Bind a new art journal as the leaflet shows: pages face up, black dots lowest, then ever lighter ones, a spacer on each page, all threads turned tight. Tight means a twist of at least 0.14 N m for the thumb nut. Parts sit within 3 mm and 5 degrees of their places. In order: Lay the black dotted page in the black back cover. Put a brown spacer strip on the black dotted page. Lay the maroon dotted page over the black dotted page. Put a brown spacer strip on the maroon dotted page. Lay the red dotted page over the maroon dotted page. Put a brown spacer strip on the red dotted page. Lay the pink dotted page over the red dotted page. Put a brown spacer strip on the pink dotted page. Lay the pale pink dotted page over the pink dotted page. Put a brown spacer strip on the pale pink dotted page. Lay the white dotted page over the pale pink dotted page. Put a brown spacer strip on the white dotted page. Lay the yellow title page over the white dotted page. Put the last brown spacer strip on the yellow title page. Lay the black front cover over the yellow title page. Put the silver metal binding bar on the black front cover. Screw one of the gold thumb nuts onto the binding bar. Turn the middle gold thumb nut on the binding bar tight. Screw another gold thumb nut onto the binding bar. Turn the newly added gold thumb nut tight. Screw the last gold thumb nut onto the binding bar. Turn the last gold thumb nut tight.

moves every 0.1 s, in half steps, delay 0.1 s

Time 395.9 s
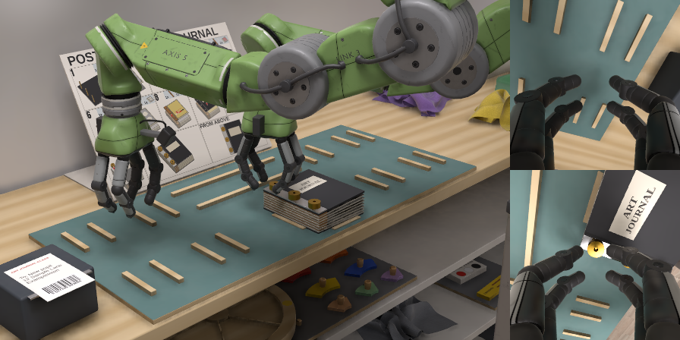C523 R504639570500600500593500464027t518479647i518521646m482521647r482479646e579582554 L447631533500600500451500413032t518524647i518476646m482476647r482524646e514570495

R507502498500472500500
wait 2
Rt500503500i500498500m500497500r500502500
R503500500t500505500i500495500m500495500r500504500
R503502500t500505500r500504500
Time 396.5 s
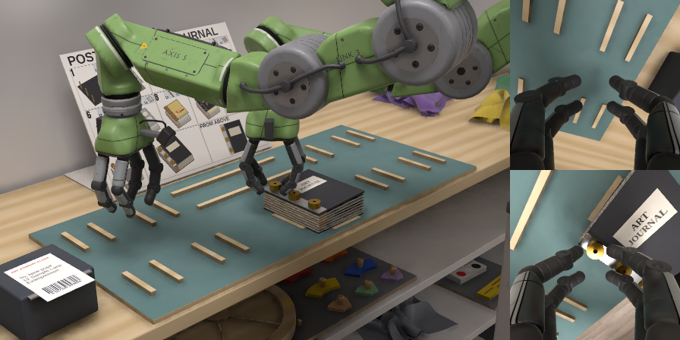C523 R505640570500600500599500484026t518479647i518521646m482521647r482479646e580582554 L447631533500600500451500413032t518524647i518476646m482476647r482524646e514570495

R502502501500508500500t500505500i500495500m500495500r500504500
R496502502500546500500t501500500i500501500r500504500
R490502505500586500500t500503499i500495499m500496499r500503499
R488500508500608500500t500507497i500490496m500492496r500507497
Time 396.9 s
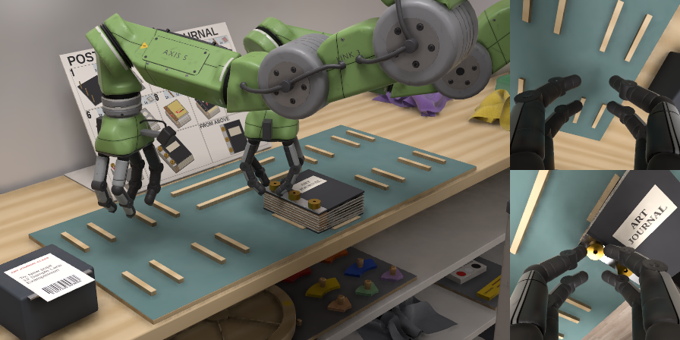C523 R504641570500600500596500472020t518483647i518518647m482515647r482483646e580583554 L447631533500600500451500413032t518524647i518476646m482476647r482524646e514570495

R488498511500614500500t500510496i500485494m500489495r500511495
R491498513499616502500
R494498516500614503500t500509497i500486495m500494498
R498498517502614501500r500503499
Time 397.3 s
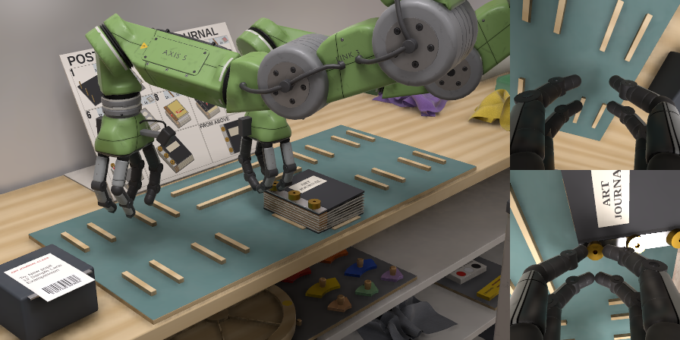C523 R502641572500600500547500412016t519485646i518517646m482506643r482492643e577583555 L447631533500600500451500413032t518524647i518476646m482476647r482524646e514570495

R500498518500614500500
R504498517500614500500
R507498516500614500500
R511498515500614500500
